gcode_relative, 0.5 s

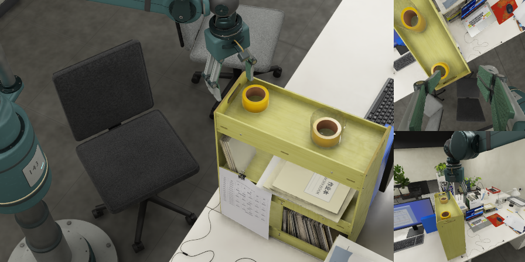R 864 144 188, 6 -2 -100, -69 -72 -3, 106. Camera 1241 -1063 1583, -24 57 -79, 95 31 -7

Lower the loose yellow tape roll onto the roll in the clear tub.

G91 G1 X34.3 Y65.2 Z-47.2 A-0.3 B0.0 C4.4 S106.4
